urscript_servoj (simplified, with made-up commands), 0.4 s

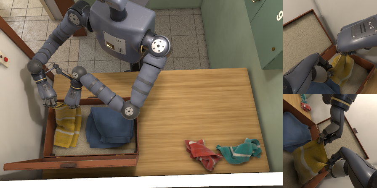R joints 14 39 -7 119 69 -67 -49, 512 -197 259, 46 12 -88, 29 91 28, 0, tips 17 39 124, 21 54 126, 5 53 127, -12 47 122, -28 49 109. L joints 66 3 -82 107 25 -104 103, 462 -114 254, 10 -18 -98, -98 -17 -7, 0, tips 15 -42 124, 22 -56 127, 3 -49 126, -12 -47 121, -28 -49 109. Torso joints 804. Base. Camera 607 429 1402, -30 -18 -94, -47 88 -2
right: servoj([0.2525, 0.6791, -0.1224, 2.0700, 1.2047, -1.1689, -0.8533])
right: rq_move(255)
right: set_thumb([0.017, 0.039, 0.124])
right: set_index([0.021, 0.054, 0.126])
right: set_middle([0.005, 0.053, 0.127])
right: set_ring([-0.012, 0.047, 0.122])
right: set_little([-0.028, 0.049, 0.109])
left: servoj([1.1451, 0.0479, -1.4265, 1.8708, 0.4296, -1.8153, 1.7911])
left: rq_move(255)
left: set_thumb([0.015, -0.042, 0.124])
left: set_index([0.022, -0.056, 0.127])
left: set_middle([0.003, -0.049, 0.126])
left: set_ring([-0.012, -0.047, 0.121])
left: set_little([-0.028, -0.049, 0.109])
set_torso([0.804])
set_base([0.000, 0.000, 0.0000])

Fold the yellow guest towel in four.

right: servoj([0.2461, 0.6833, -0.1182, 2.0692, 1.2019, -1.1677, -0.8510])
right: set_thumb([0.022, 0.082, 0.097])
right: set_index([0.019, 0.026, 0.112])
right: set_middle([0.005, 0.037, 0.118])
right: set_ring([-0.012, 0.047, 0.121])
left: servoj([1.1425, 0.0480, -1.4291, 1.8761, 0.4329, -1.8185, 1.7885])
left: set_thumb([0.022, -0.085, 0.096])
left: set_index([0.018, -0.024, 0.112])
left: set_middle([0.006, -0.034, 0.117])
set_base([0.000, 0.000, -0.0001])
